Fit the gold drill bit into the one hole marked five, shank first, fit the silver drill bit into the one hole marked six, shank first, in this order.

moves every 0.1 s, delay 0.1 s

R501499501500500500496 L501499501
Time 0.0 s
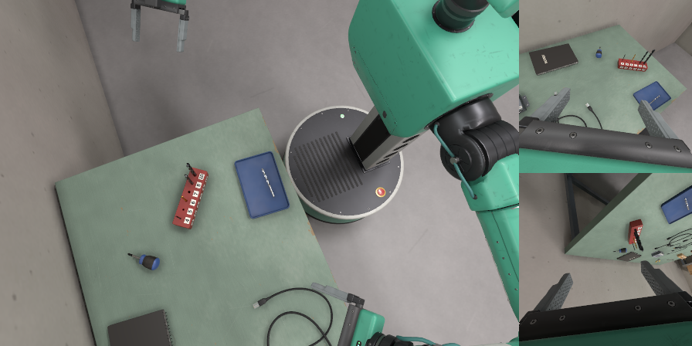C575 R437684378482563425596493471110e495700481 L520668223428563527533498594110e642675210

R502500496502499503500
R504502488505496507488
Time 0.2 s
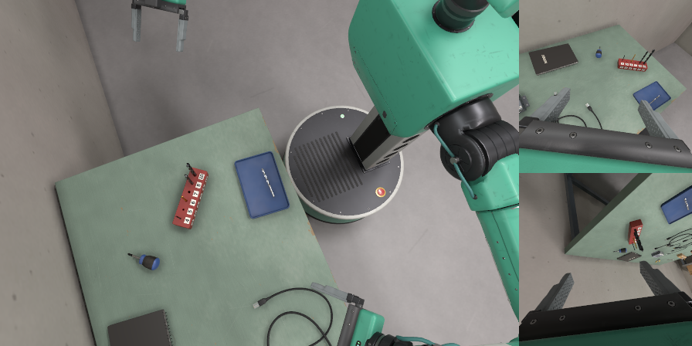C575 R437684377482563425596493472106e495700481 L520668223428563527533498594110e642675209

R507506475510492513500
R510509461515488519489
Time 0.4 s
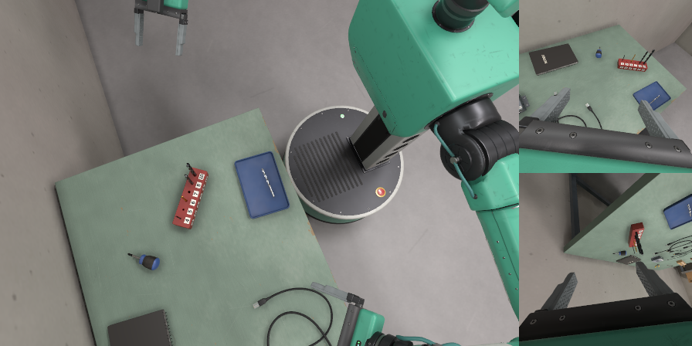C575 R438685374480566427597502475095e493700479 L520667223428563527533498594110e642675209

R512510452519485522500
R513511449522483523488
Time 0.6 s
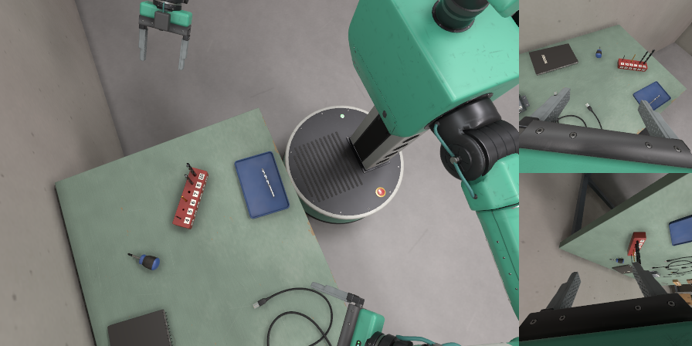C575 R440688364477571434597520487084e489700473 L520668223428564527533498594110e642675209

R513511449523482522500
R514510450523481521488 L502499501
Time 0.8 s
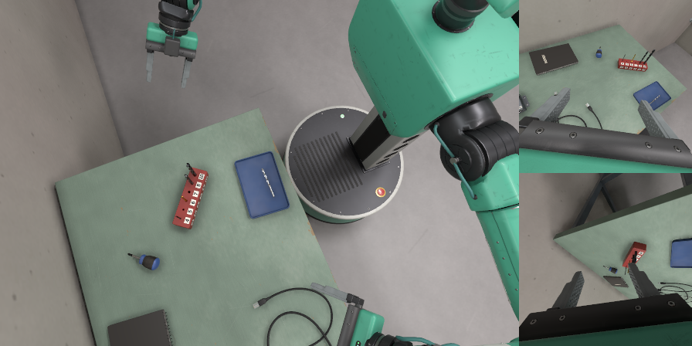C575 R443690352471577443592538505072e482698462 L520668223428564527533498594110e642675209

R514510451523480519500
R514510450525479517489
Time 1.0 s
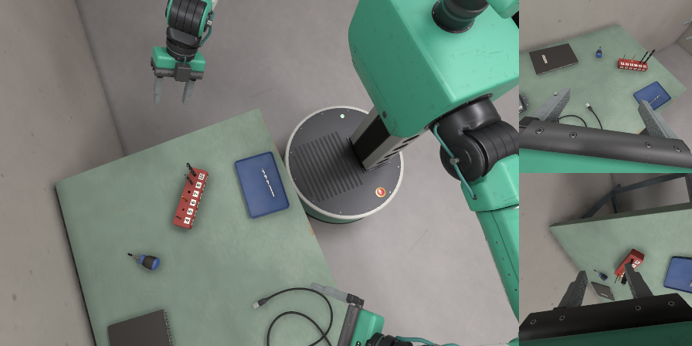C575 R446693341466581452583550526060e475695451 L520668223428563527533498594110e642675209

R513510451525479515500
R513510451526479514488
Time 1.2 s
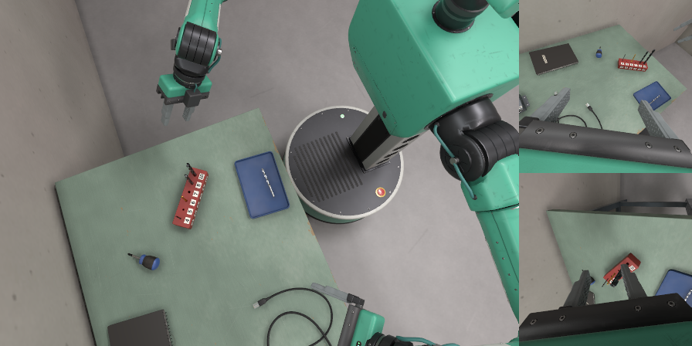C575 R449695330463585463570552549049e470691437 L520668223428563527533498594110e642675210

R514510450526478512500e491476433
R514509450527477510488
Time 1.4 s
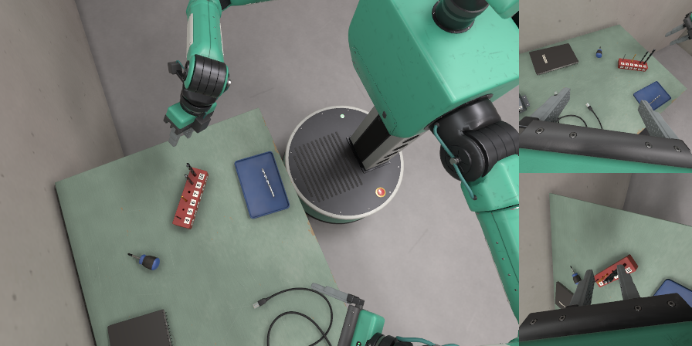C575 R452698318458587474555547569037e467686423 L520668223428563527533498594110e642675210

R514509451527477508500e501465433
R514508451527478506494e507457432
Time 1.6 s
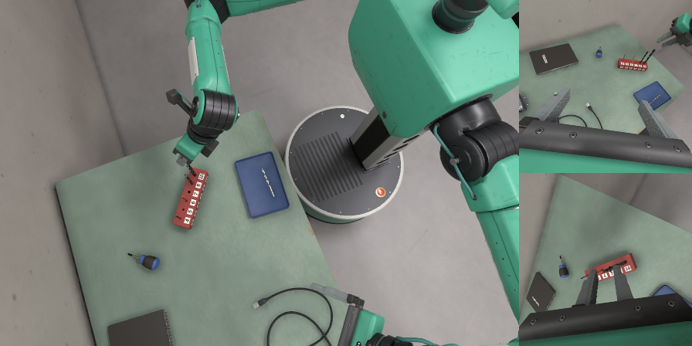C575 R455701307455588485538534586025e466680408 L520668223428563527533498594110e642675210

R511510457524481504500e512464440
R506514466520484503500e515481450
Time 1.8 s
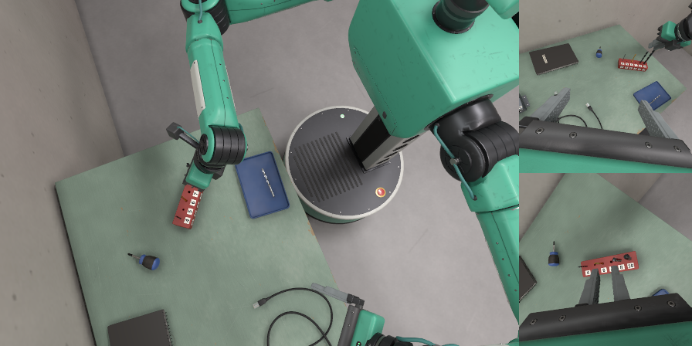C575 R458703296453588496521516596019e468670393 L520668223428563527533498594110e642675209

R499521480513489501500
R492526493505495500500
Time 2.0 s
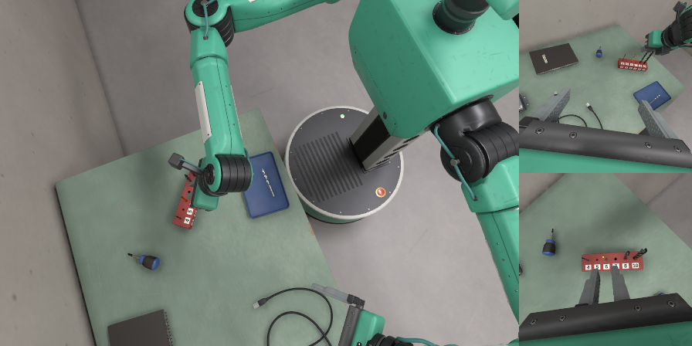C575 R459707289451587503510502599019e472665382 L520668223428563527533497594110e642675209

R490524500
R493517503
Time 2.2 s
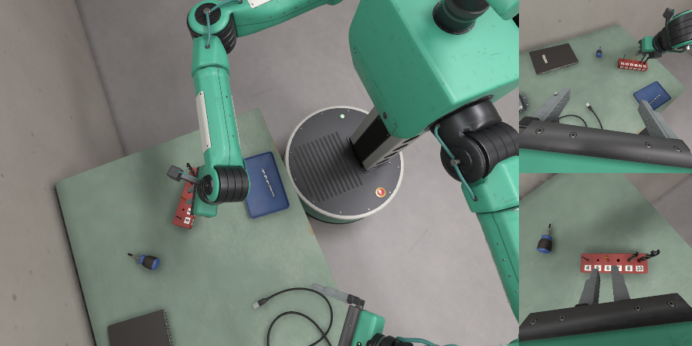C575 R457713288451587504508500600019e473667379 L520668223428563527533498594110e642675209

R497509502500500500500
hold
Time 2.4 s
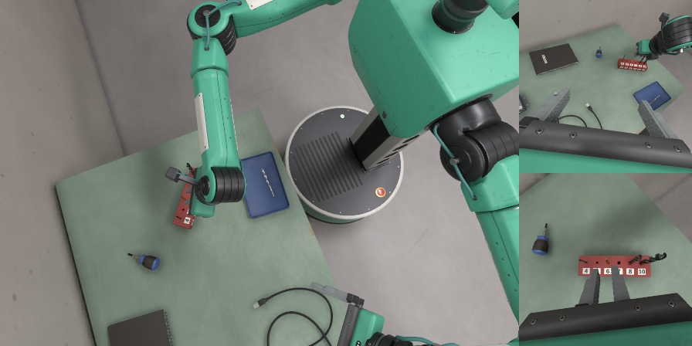C575 R455716288451587504508500600019e473669379 L520668223428563527533498594110e642675209

hold
hold
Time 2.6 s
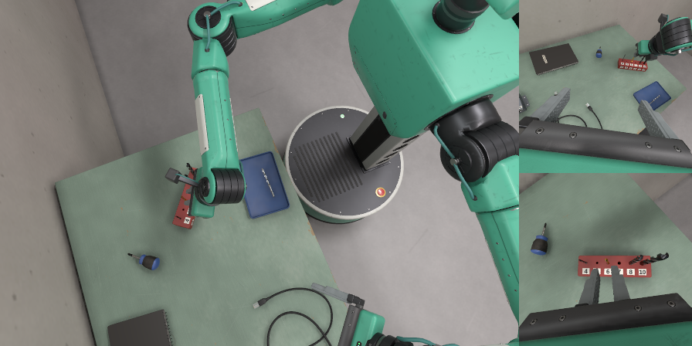C575 R455717288451587504508499600019e473669379 L520668223428563527533498594110e642675210

R500499502
hold
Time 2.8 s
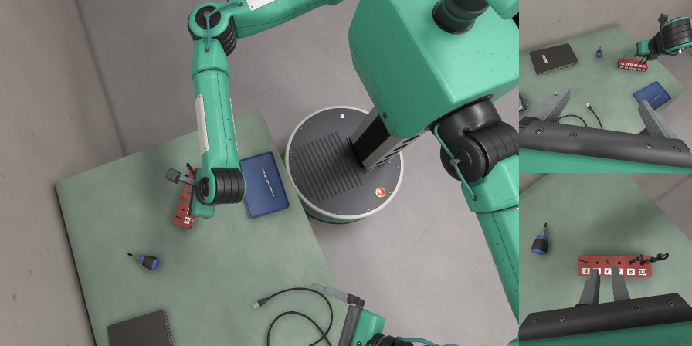C575 R455716288451587504508500600019e473669379 L520668223428563527533498594110e642675210

hold
R501498502
R501498503
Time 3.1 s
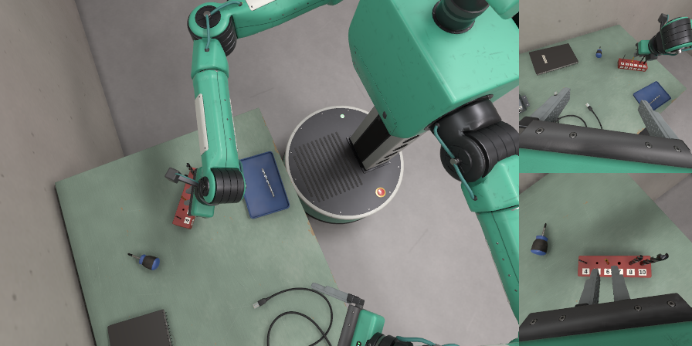C575 R455717288451587504508500600019e473669379 L520668223428563527533498594110e642675209

hold
hold
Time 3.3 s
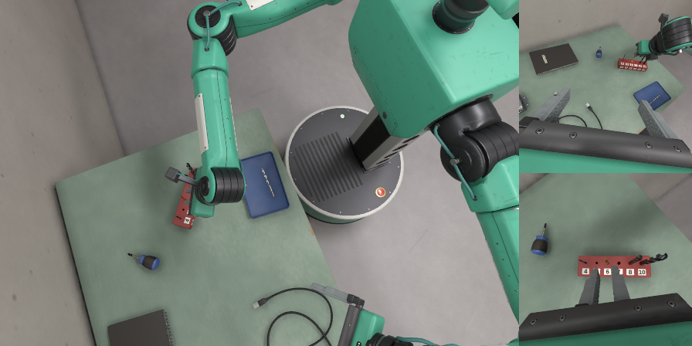C575 R455716288451587504508500600019e473669379 L520668223428563527533498594110e642675209

hold
R497503502
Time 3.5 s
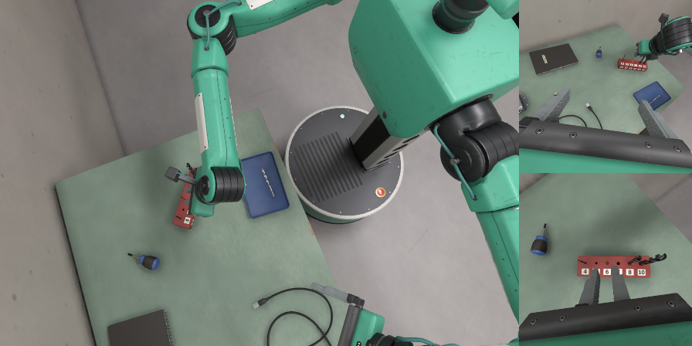C575 R455716289451587504508500600019e473669379 L520668223428563527533498594110e642675209

R493507503499500500500
R490513503
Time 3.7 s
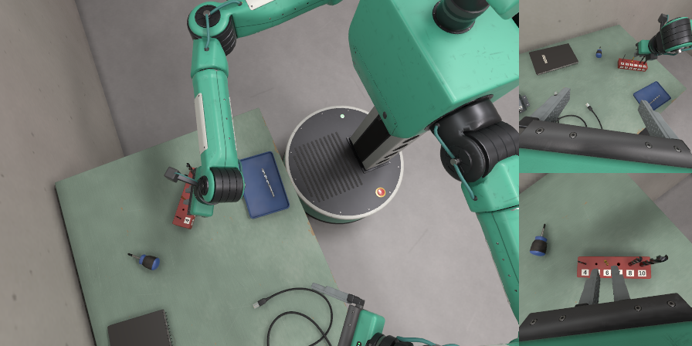C575 R454717289451587504508500600019e473669380 L520668223428563527533498594110e642675209

R489516503
R490515503500499500500
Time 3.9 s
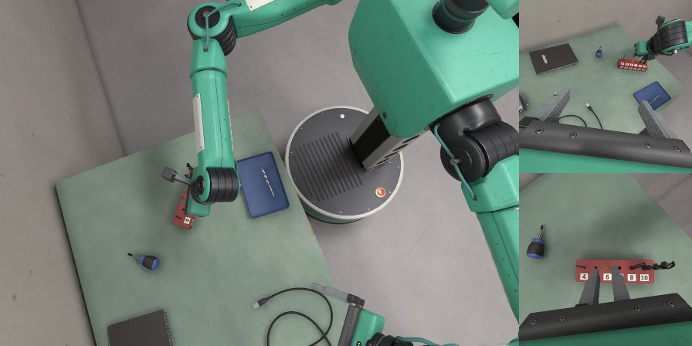C575 R452721289451587504508500600019e472671380 L520668223428563527533498594110e642675209

R492513503
R495508502
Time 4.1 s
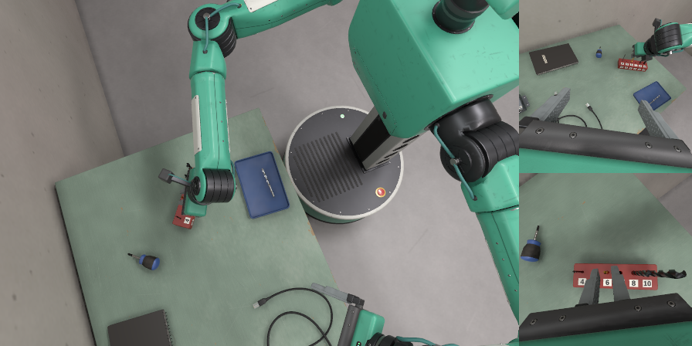C575 R450724289451587503507500600019e472672381 L520668223428563527533498594110e642675209

R498504502
hold
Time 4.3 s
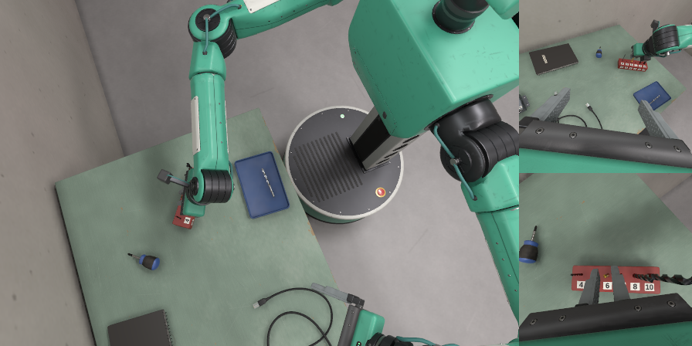C575 R448726289451587503507500600019e473673381 L520668223428563527533498594110e642675210

R500500501
R500499501500500500481
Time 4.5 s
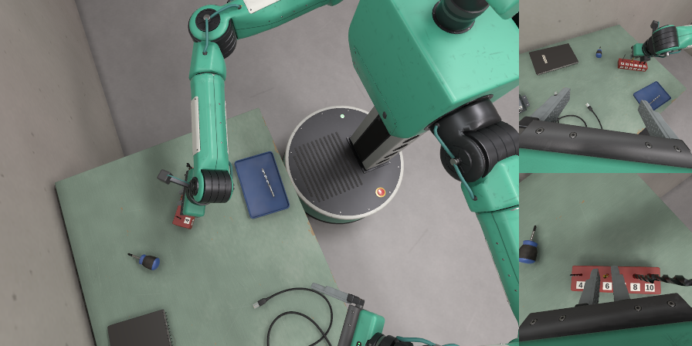C575 R448726289451587503507500600019e473674381 L520668223428563527533498594110e642675210

hold
hold
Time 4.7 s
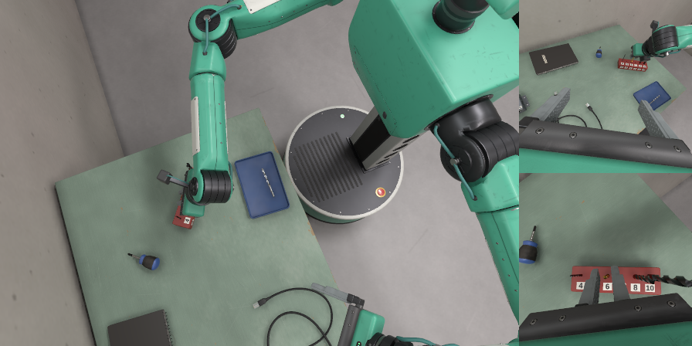C575 R448726289451587504507500600009e473674381 L520668223428563527533498594110e642675210

hold
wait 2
R501493502
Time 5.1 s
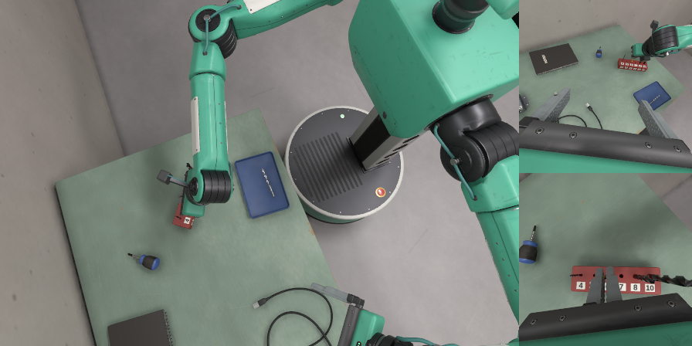C575 R448726289451587504507500600005e473674381 L520668223428563527533498594110e642675210

R501487502
R500483501
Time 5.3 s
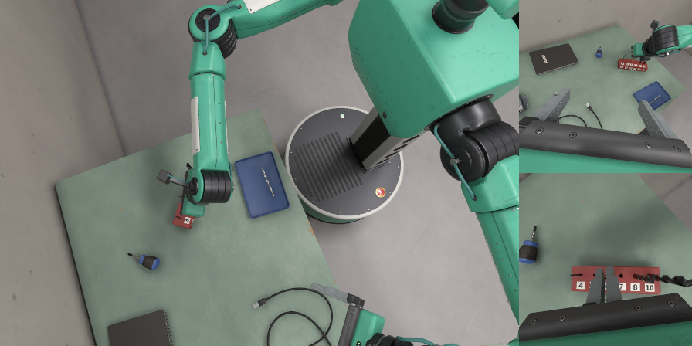C575 R448725289451587503507500600005e472673381 L520668223428563527533498594110e642675210

R500481500
R499484496
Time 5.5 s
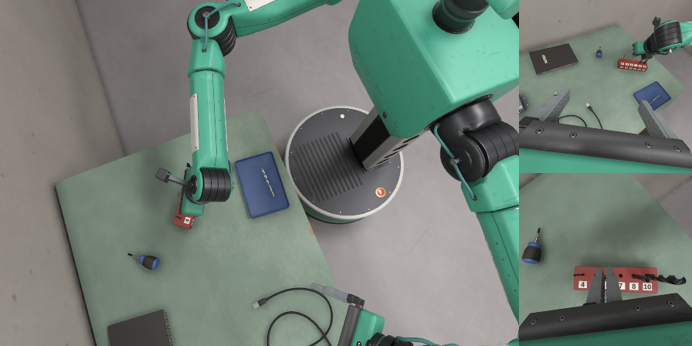C575 R448722289451587503507500600005e472671381 L520668223428563527533498594110e642675210

R498490491e505498487
R497496487e507501485
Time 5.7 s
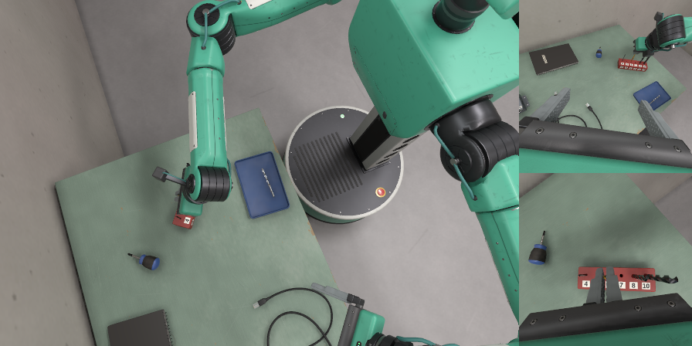C575 R448718288451587503507500600005e472669380 L520668223428563527533498594110e642675210

R497500487e508503484
R498502493e505502490
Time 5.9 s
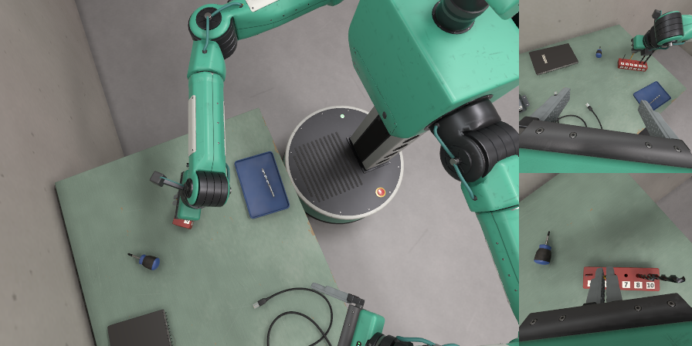C575 R447718285451587504507500600005e474669377 L520668223428563527533498594110e642675209

R500504499e502502497
Re501502498
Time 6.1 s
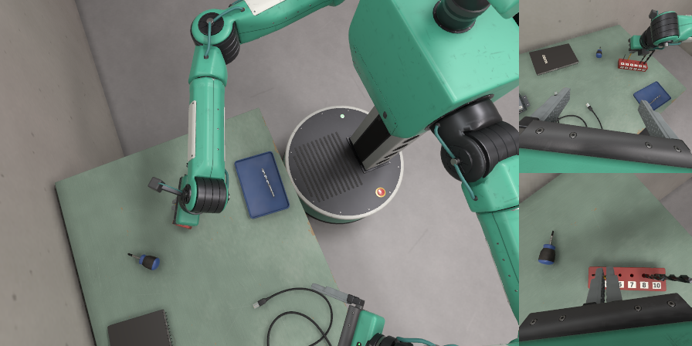C575 R447718283451587504508500600005e475670375 L520668223428563527533498594110e642675210

hold
hold
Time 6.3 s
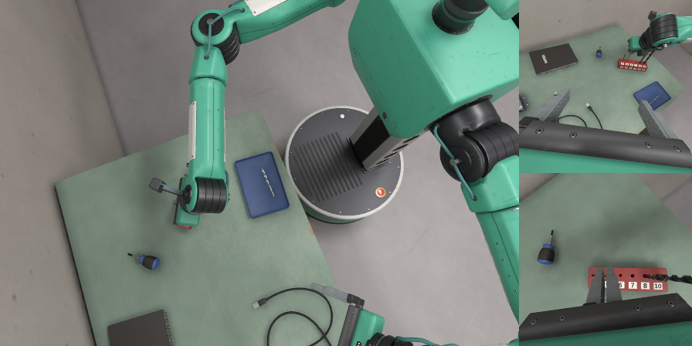C575 R447719283451587503507500600005e475670375 L520668223428563527533498594110e642675209

hold
hold
hold
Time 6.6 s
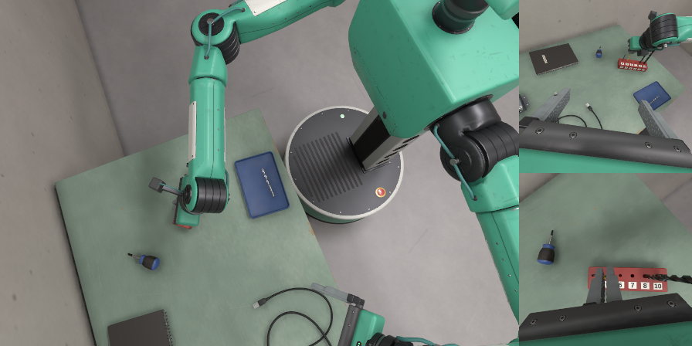C575 R447719283451587503507500600005e475670375 L520668223428563527533498594110e642675209

R500500501
R500501501
R501502501
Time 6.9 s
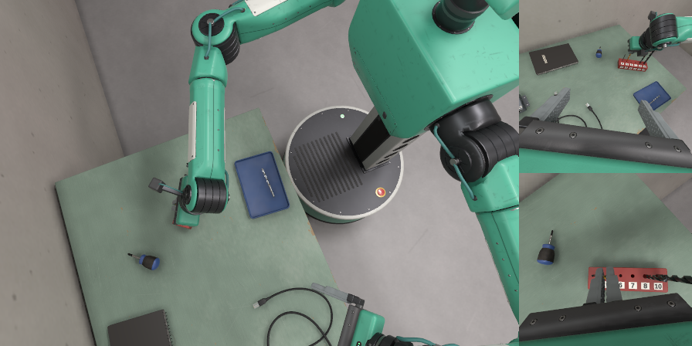C575 R447719283451587504507500600005e475670375 L520668223428563527533498594110e642675209

R501502502
R501503502
